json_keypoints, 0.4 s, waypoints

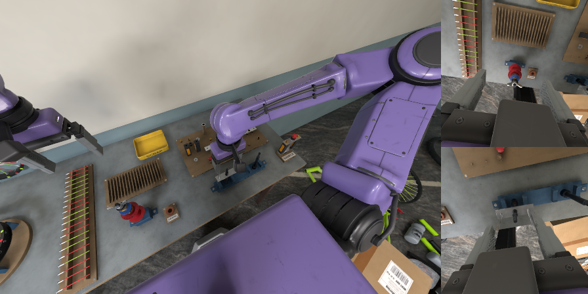R 327 -166 166, -1 0 -100, 2 -100 0, 69. L 443 201 312, 0 0 -100, 0 -100 0, 94. Base. Head -27 55. Camera 115 -33 620, 52 -26 -82, -45 -89 0
{"right": {"points": [328.3, -166.1, 285.8, 326.0, -121.8, 165.7, 328.1, -210.9, 165.9]}, "left": {"points": [442.5, 200.7, 432.5, 442.5, 143.7, 312.4, 442.6, 257.7, 312.5]}, "base": [0.0, 0.0, 0.000], "head": [-0.470, 0.953]}

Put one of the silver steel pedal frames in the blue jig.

{"right": {"points": [326.8, -166.4, 230.3, 325.1, -126.2, 110.6, 326.9, -205.4, 110.1]}, "left": {"points": [442.5, 200.9, 432.3, 442.5, 144.0, 312.3, 442.5, 258.0, 312.4]}, "base": [0.1, 0.0, 0.000]}
